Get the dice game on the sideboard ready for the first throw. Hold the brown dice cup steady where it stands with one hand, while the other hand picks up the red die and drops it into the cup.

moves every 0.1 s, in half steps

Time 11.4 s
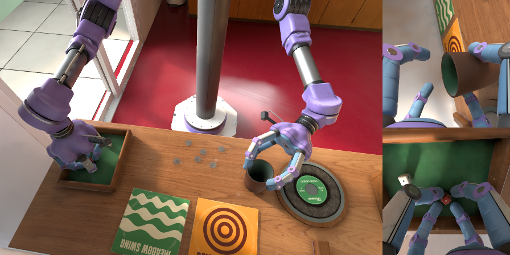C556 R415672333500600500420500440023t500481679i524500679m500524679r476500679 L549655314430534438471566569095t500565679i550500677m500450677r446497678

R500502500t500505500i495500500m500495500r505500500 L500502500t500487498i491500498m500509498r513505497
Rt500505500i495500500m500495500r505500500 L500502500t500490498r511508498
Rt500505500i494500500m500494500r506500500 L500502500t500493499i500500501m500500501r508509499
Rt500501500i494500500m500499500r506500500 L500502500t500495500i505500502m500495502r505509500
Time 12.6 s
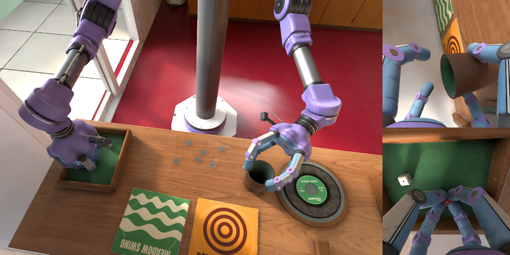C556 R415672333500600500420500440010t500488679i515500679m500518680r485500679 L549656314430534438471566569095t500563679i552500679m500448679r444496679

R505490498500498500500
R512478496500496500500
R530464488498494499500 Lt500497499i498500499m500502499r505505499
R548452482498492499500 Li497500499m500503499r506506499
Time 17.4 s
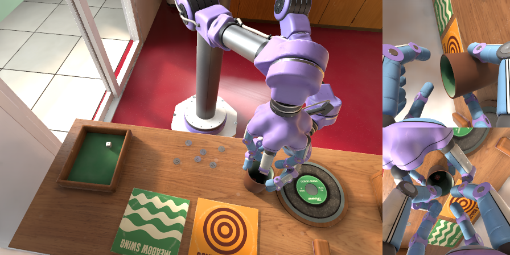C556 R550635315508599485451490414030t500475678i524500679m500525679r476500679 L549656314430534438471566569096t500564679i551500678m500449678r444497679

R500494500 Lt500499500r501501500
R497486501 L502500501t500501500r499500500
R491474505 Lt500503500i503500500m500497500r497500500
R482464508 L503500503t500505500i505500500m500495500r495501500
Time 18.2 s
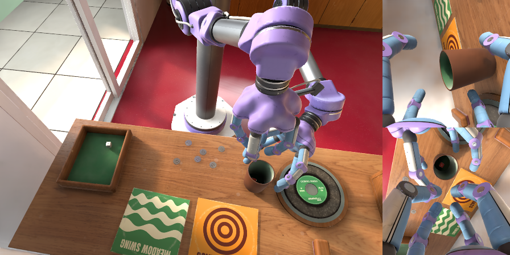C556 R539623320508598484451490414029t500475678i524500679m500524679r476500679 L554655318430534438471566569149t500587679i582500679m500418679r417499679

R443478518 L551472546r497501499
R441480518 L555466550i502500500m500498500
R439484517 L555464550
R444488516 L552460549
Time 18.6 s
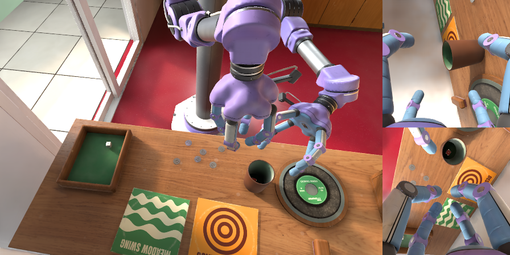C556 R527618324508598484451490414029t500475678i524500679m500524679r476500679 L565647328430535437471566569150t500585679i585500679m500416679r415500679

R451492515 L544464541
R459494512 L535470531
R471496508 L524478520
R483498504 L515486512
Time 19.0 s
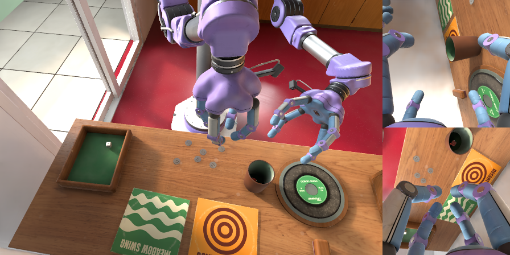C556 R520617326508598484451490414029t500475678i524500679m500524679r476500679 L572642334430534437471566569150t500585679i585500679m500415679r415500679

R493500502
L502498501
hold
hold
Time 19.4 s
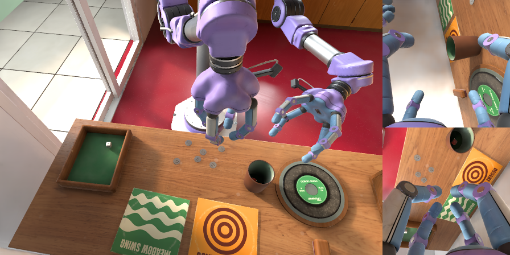C556 R519617326508599485451490414029t500475678i524500679m500524679r476500679 L573641334430534438471566569150t500585679i585500679m500415679r415500679

hold
hold
hold
hold
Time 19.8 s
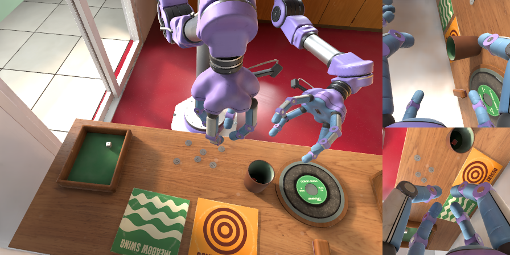C556 R519617326508599485451490414029t500475678i524500679m500524679r476500679 L573641334430534438471566569150t500585679i585500679m500415679r415500679

hold
hold
hold
hold
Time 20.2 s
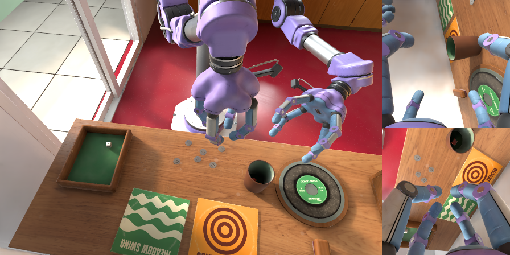C556 R519617326508599485451490414029t500475678i524500679m500524679r476500679 L573641334430534438471566569150t500585679i585500679m500415679r415500679

done
